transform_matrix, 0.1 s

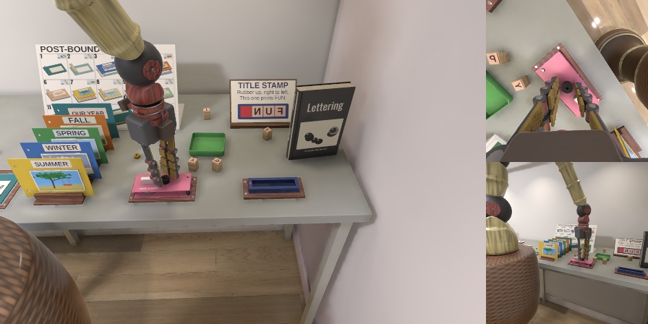R 441 -169 55, 1 0 -100, -97 25 -1, 29. Base. Camera -5 -513 567, 71 23 -66, 32 -95 2
matrix: -0.250 -0.968 0.008 0.441 -0.968 0.250 -0.002 -0.169 0.000 -0.008 -1.000 0.055; gripper: 0.029
base: 0.000 0.000 0.000

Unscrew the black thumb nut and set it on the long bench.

matrix: -0.544 -0.839 0.006 0.440 -0.839 0.544 -0.004 -0.169 0.000 -0.007 -1.000 0.054; gripper: 0.015
